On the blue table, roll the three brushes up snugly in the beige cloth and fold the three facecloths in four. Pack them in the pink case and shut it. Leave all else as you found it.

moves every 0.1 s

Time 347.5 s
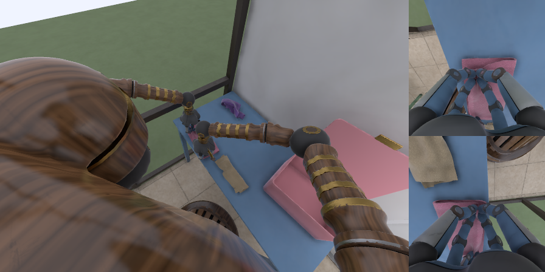C558 R499712349500600500405500531004t500489681i513503679m501513680r488498681e585600306 L477713399500600500533500594012t500512679i512496679m499480675r485499678e394588363 E535558

R499499497t500485499i515497500m499516501r483502500 L498497499t500519502i517505500m501488504r486502500
R499498497t500480498i518497500m499520501r485502497 L498497499t500516500i521504501m501487504r482501501
R499498497t500484499i516499501m499517500r482501499 L498497500t500515500i518501501
R500497497t500492499m499508499r490500499 L498497500
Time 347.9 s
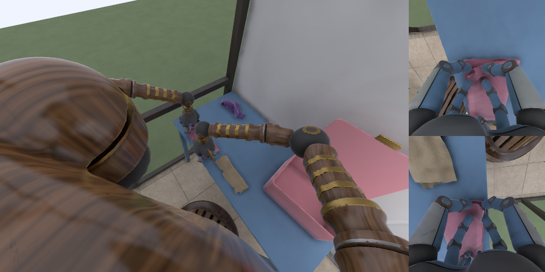C558 R499712348500600500405500531043t500469679i530500679m500531679r471500678e585600306 L476713399500600500533500594044t500531679i532500679m500468679r468500679e394588363 E535558

R499497496t500498500i503500500 L498496499m500498500
R499496496 L497495499i501500500
R499495495 L497494500m500499500
R500493496m500499500 L498492500
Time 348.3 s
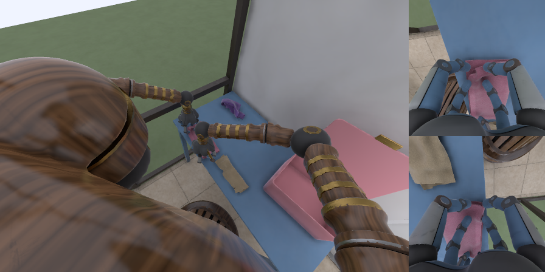C558 R498711347500600500405500531045t500468679i532500679m500532679r468500678e586600306 L475712399500600500533500594048t500534679i534500679m500467679r466500679e393587362 E535558

R503490496e501495502 L499490501
R506487497 L501488501e503494504
R509484499 L503486501
R512483499 L505484502
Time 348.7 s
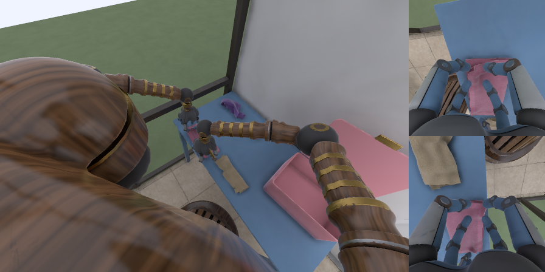C558 R501706346500600501405500531044t500468679i532500679m500531679r468500678e589597306 L476707401500600500533500594048t500534679i534500679m500466679r466500679e393584363 E535558

R513482499 L506484503
R512482500 L506484502
R507488499 L504489501
hold
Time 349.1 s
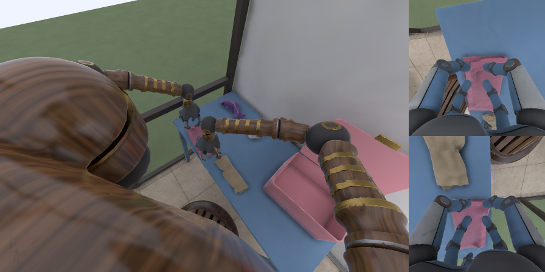C558 R505701347500600501405499531044t500468679i532500679m500531679r468500678e594593305 L477702402500600500533500594048t500534679i534500679m500466679r466500679e393581364 E535558

hold
hold
hold
R510494503 L503502499
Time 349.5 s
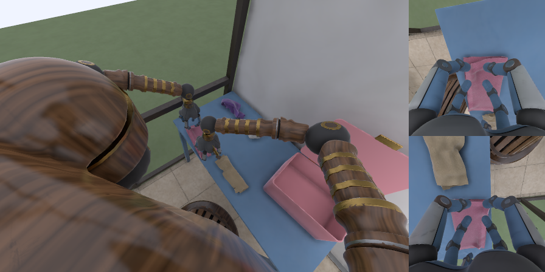C558 R505700347500600500405500531044t500468679i532500679m500531679r468500678e594593305 L477702402500600500533500594048t500534679i534500679m500466679r466500679e393581364 E535558

R520490508500501500500 L505506501
R523488510e512491498 L506508502
R523489510500501500500 L506508502
R522488511500502500500 L505507501
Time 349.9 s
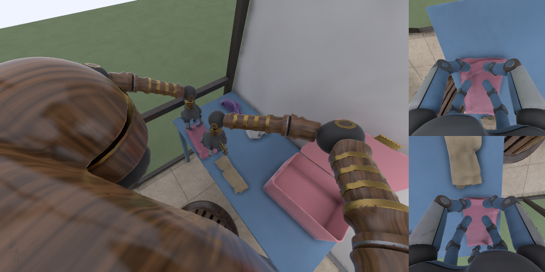C558 R515696351500600500405500533044t500468679i532500679m500531679r468500678e600589304 L480706403500600499533501594048t500534679i534500679m500466679r466500679e396584366 E535558

R522489510 L505507502
R522488510 L506507502501500500500
R523488510500501500500 L506507501
R523489509e509495497 L505507501
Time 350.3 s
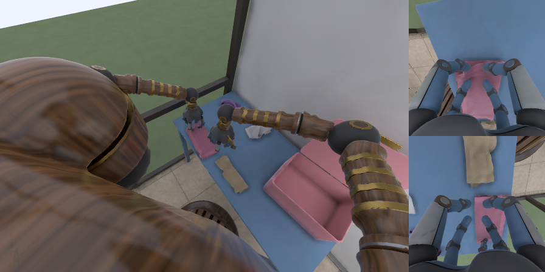C558 R524692356499600500406499534044t500468679i532500679m500531679r468500678e607587301 L482710404500600500533500594048t500534679i534500679m500466679r466500679e399587367 E535558

R523491508e509494497 L505506501
R523491508e510494496 L503504500
R524491508 L501502500
R524492508 L500501499
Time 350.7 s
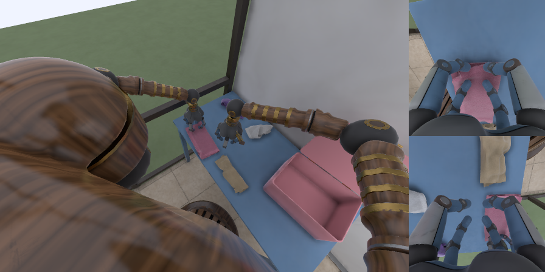C558 R535688361499600500406499534044t500468679i532500679m500531679r468500678e612583299 L483713405500600500533500594048t500534679i534500679m500466679r466500679e401589367 E535558

R524494509 L500502498
R524494510 L500502498
R524494510 L500502499
R524493510e506496497 L500501499
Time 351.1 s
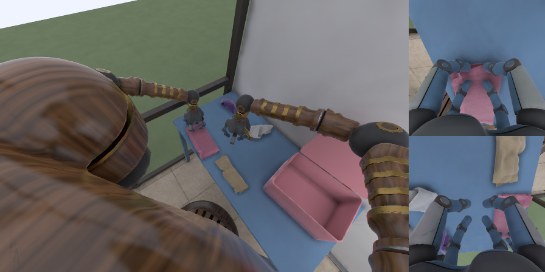C558 R546687366499600500406499534044t500468679i532500679m500531679r468500678e617582296 L483715405500600500533500594048t500534679i534500679m500466679r466500679e401590367 E535558

R522494509 L500501499
R513496505 L500501499
R504498501
R500498499
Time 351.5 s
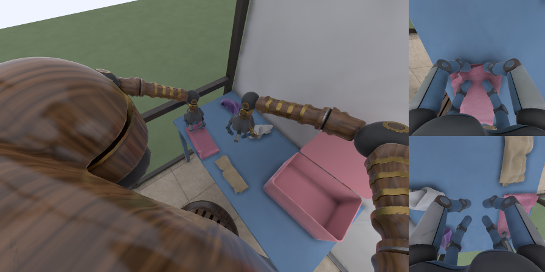C558 R551686368499600500406499534044t500468679i532500679m500531679r468500678e619581296 L483715405500600500533500594048t500534679i534500679m500466679r467500679e401590367 E535558

hold
R501498499 Lt500498500i498500500m500502500r502500500
R506498501500501500500 Lt500496500i496500500m500504500r505500500
R510498504 L500501498t500496500i496500500
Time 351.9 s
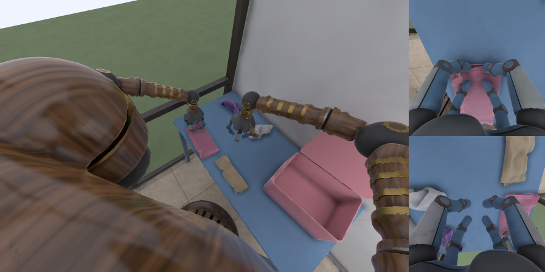C558 R552685369500600500406500535044t500468679i532500679m500531679r468500678e619581295 L483715405500600500533500594043t500531679i532500679m500469678r469500679e401590367 E535558

R512498505 L501501497t500496500i495500500m500504500r505500500
R512499505 Lt500496500i495500500m500504500r505500500
R512499505 L500500497t500496500i495500500m499504500r505500500
R512498505501501500500 L500500497t500496500i495500500m499504500r505500500
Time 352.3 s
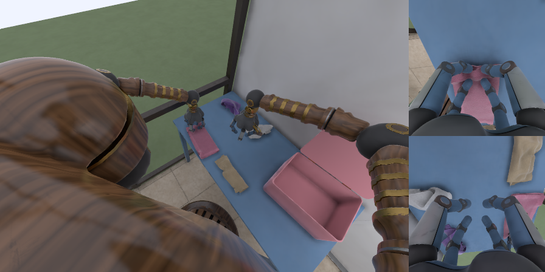C558 R557686371499600500406500535044t500468679i532500679m500531679r468500678e620581294 L483715405500600500533500594035t500527679i527500679m501472678r474500679e401590367 E535558

R512498505 L500501497t500496500i494500500m499504500r505500500
R513498505e498500502 Lt500496501i494500500m500504501r505500500
R513498505 L500501497t500496500i494500499m500504500r505500500
R512498505 L501501497t500495500i493500499m500505500r506500500
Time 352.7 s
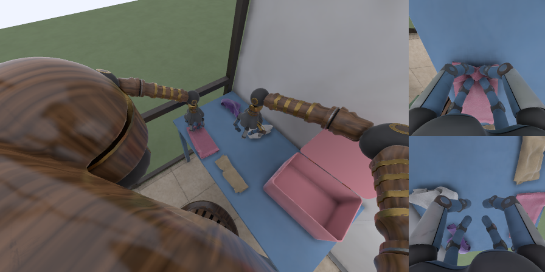C558 R563686375499600500407499536044t500468679i532500679m500531679r468500678e621581294 L483715404500600500533500594026t500522679i522500680m500476679r479501679e401591367 E535558

R512499505500501499500 L501501496t500494499i493500499m500506499r506500499
R512498505 Lt500494499i493500499m500505500r506499499
R512498505 L500502497t500499499i493500499m499506500r506499499
R513498505 L500502496t500497499i496500498m500502499r502499499
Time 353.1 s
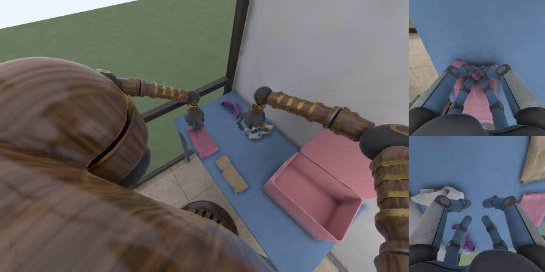C558 R568686377500600500407500537044t500468679i532500679m500531679r468500678e622581293 L484715404500600500533500594021t500521680i519500681m500480680r483501680e401591367 E535558

R512498505500501500500 Lt500493497i491500495m500507496r507499496
R512498505 Lt500489496i487500493m500511494r511499494
R512498505 Lt500490495i486500493m500512494r512499494
R512498505e497501502 L500501498
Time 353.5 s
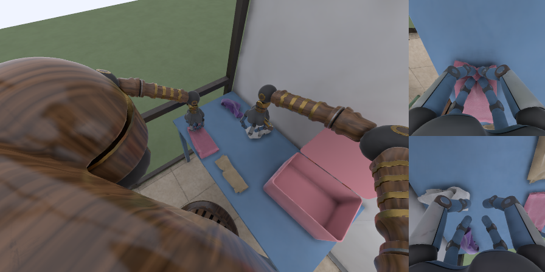C558 R574686380500600500407500538044t500468679i532500679m500531679r468500678e622581293 L484715404500600500533500594018t500518679i517500679m500481678r484501678e401591367 E535558

R512498505e496501503 Lt500491495i487500493
R511498505e496504502
R507498502e497504501
R502498500e497502501
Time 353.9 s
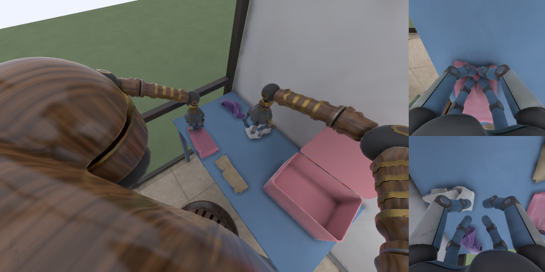C558 R577686382500600500407500537044t500468679i532500679m500531679r468500678e622581293 L484715404500600500533500594018t500518679i517500679m500481678r484501678e401591367 E535558

R500498499
R499498499500501500500
hold
hold
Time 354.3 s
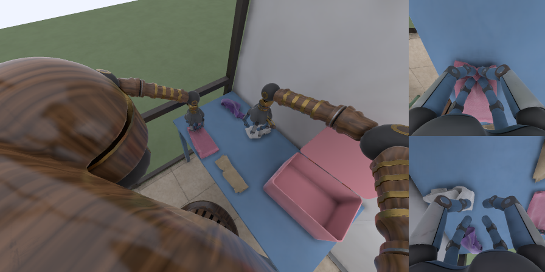C558 R577686382500600500408500538044t500468679i532500679m500531679r468500678e622581293 L484715404500600500533500594018t500518679i517500679m500481678r484501678e401591367 E535558

L501491496504499502500
L502481493509499505500
R501498498 L503478491510500506500
L505478490510500505500
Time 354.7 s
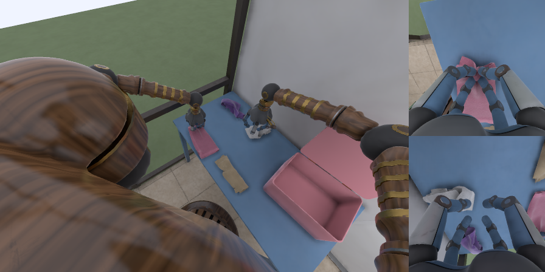C559 R577686382500600500408500538044t500468679i532500679m500531679r468500678e622581293 L484709402495599510532492594017t500518679i516500679m499481678r485501678e401587368 E535558

L505479489510500505500
L506481487510500506500
L507483486510500506500
L508484485510501505500
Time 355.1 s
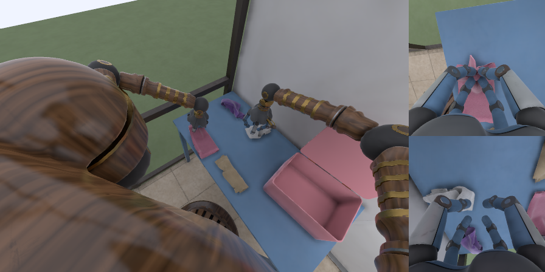C558 R577686382500600500408500538044t500468679i532500679m500531679r468500678e622581293 L487700397487595527534478592017t500518679i516500679m499481678r485501678e403584370 E535558

L508485484510500505500
L508487483511500506500
L508489482511500506500
L509491481510500505500
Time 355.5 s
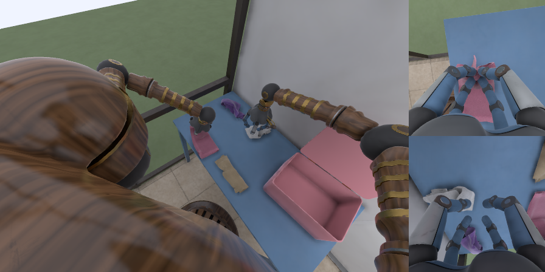C558 R577686382500600500408500538044t500468679i532500679m500531679r468500678e622581293 L490695390480588542536466587017t500518679i516500679m500482678r485501678e411585374 E535558

L509494481510500505500
L509496481510500506500
L509497481510500506500
L509499481511500506500
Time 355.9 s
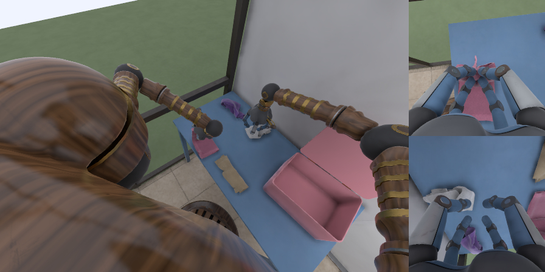C558 R577686382500600500408500538044t500468679i532500679m500531679r468500678e622581293 L494694383474579555539456581017t500518679i516500679m500482678r485501678e423591377 E535558

L509502482511500506500
L509504483510500505500
L507505484510499505500
L507507484510500505500
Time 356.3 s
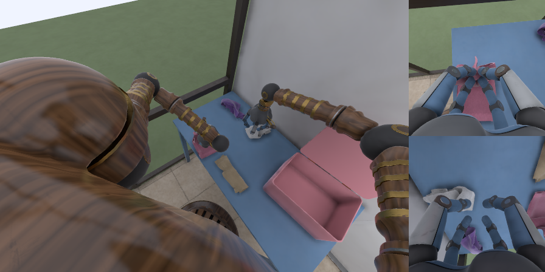C558 R577686382500600500408500538044t500468679i532500679m500531679r468500678e622581293 L496695377469569565542448575017t500518679i516500679m500482678r485501678e437601377 E535558

L506508485506500504500
L506509488
L505510490
L503511491
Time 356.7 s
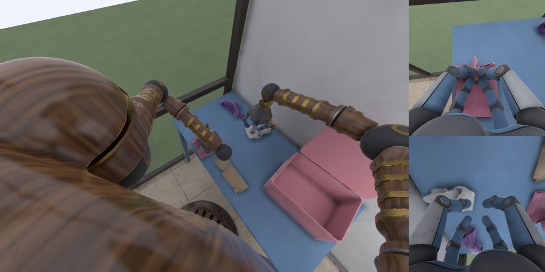C558 R577686382500600500408500538044t500468679i532500679m500531679r468500678e622581293 L499701372466564569544446572016t500518679i516500679m500482678r485501678e445608375 E535558

L502511493
L503510494
L502506496
hold
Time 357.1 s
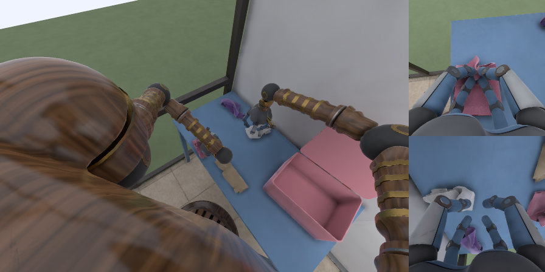C558 R577686382500600500408500538044t500468679i532500679m500531679r468500678e622581293 L499705370466564569544446572016t500518679i516500679m500482678r485501678e447612374 E535558

hold
hold
hold
L501499497
L502500495499500499500
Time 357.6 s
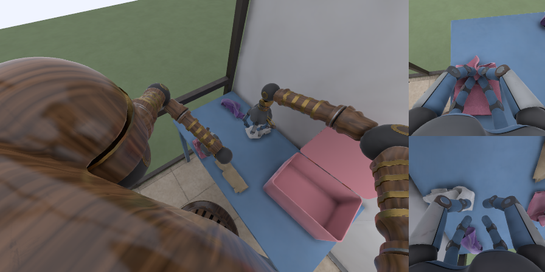C558 R577686382500600500408500538044t500468679i532500679m500531679r468500678e622581293 L500705370466565568544446572016t500518679i516500679m500482678r485501678e447612374 E535558

L503501495
L502501495499500499500
hold
hold
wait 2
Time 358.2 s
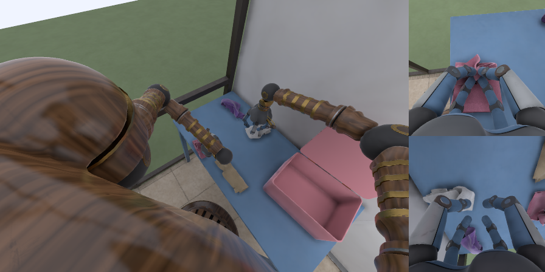C558 R577686382500600500408500538044t500468679i532500679m500531679r468500678e622581293 L500706369467566567543447573016t500518679i516500679m500482678r485501678e447612373 E535558

L501499497t500492496i489500494m500510495r509499495
L502500496t500499497i498500496m500502497r501499497
L502500496t500510499i510500499m500491500r488499500
L501500496t500515500i517500500m500485501r482499501
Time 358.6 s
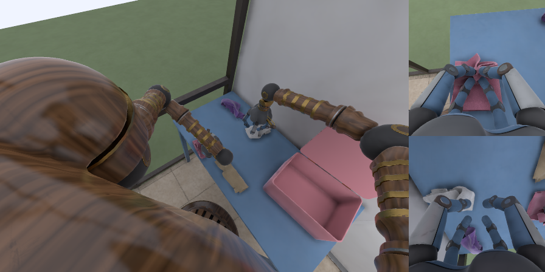C558 R577686382500600500408500538044t500468679i532500679m500531679r468500678e622581293 L501707368467566568543447573021t500520678i518500677m500479677r482501677e448613373 E535558

L501501496t500515501i517500501m500485501r482499502
L501501497t500507501i510500501m500491501r490500501
L502501497m500497501
L502500496
